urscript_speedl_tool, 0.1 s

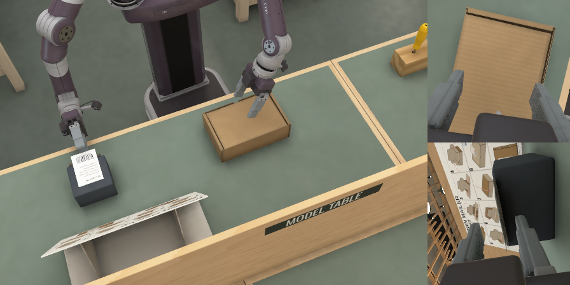R -464 1302 799, 37 0 -93, 1 100 1, 40. L 46 1224 900, -38 90 -23, -42 6 90, 80. Base. Camera 1380, -4 85 53, 100 4 0

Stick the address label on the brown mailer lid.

speedl(in_tool([0.003, 0.005, 0.042, 0.00, 0.00, 0.00]), a=5) # right
rq_move(147) # right
speedl(in_tool([0.006, -0.064, -0.069, -0.02, -0.06, 0.00]), a=5) # left
rq_move(37) # left
set_base([0.000, 0.000, 0.00])
